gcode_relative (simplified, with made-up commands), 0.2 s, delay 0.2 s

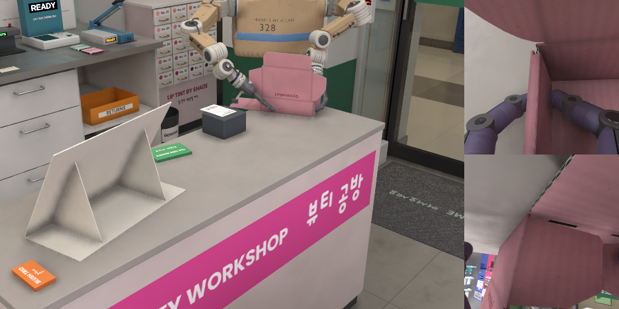R 497 -92 27, 3 80 -60, -100 1 -4, 126, tips 0 -78 144, 0 84 140. L 564 76 22, 68 -9 -72, -31 -93 -18, 4, tips 0 15 143, 0 -6 142. Base. Camera 2619 -376 775, -91 6 -41, 6 100 0

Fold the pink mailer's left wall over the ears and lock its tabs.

T2 G91 G1 X0.8 Y2.8 Z1.8 A-2.7 B0.0 C0.0 S0.0
T2 M100 (thumb) 0.0 7.3 3.4
T2 M100 (index) 0.0 -10.7 6.6
